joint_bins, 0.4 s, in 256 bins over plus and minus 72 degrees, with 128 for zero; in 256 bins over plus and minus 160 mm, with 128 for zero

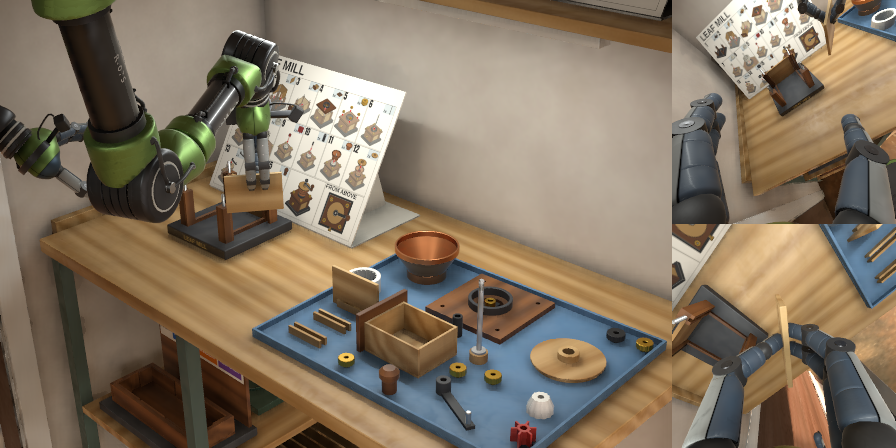R joints -20 7 102 17 -79 151, 504 -40 170, -6 -8 -100, -63 -77 10, 0, tips 0 -8 145, 12 9 147, -12 9 147. L joints -12 -53 135 37 -50 24, 306 134 211, 88 -10 -46, -37 -76 -54, 126, tips 0 75 145, 12 -74 147, -12 -74 147. Torso joints 810. Base. Camera -570 -1291 880, 64 63 -44, 69 -72 -3

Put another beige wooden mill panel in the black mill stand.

114 153 97 138 125 106 0 128 128 128 128 128 128 128 128 128 128 128 128 128 128 128 255 128 128 128 128 128 128 128 128 128 128 128 128 128
